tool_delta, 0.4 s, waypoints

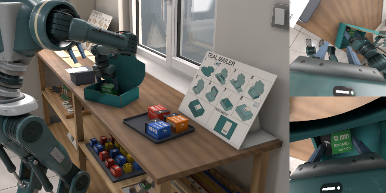R -192 618 1764, 15 96 22, 84 -1 -54, 90. L -342 494 1837, 43 86 -28, 73 -51 -46, 58. Base. Camera 669, 0 36 93, 100 1 0

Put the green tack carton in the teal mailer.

R502499493500500501501 L501501500501501500500 B500500500
